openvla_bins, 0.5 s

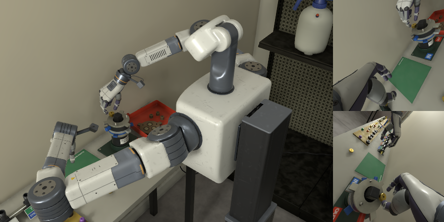R -239 -6 1720, -10 70 70, -78 38 -49, 16, tips 15 25 124, 15 69 125, 6 44 74, -10 40 66, -22 39 60. L -363 167 1512, 1 79 61, 43 55 -72, 38, tips 15 -20 124, 24 -73 125, 6 -73 125, -10 -40 66, -22 -39 59. Base. Camera 1227, -1 -80 -61

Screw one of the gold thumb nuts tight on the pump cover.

129 138 136 128 128 128 42 128 128 128 128 128 128 128 128 128 128 128 128 128 128 128 128 128 128 128 128 128 100 128 128 128 128 128 128 128 128 128 128 128 128 128 128 128 128 128 128
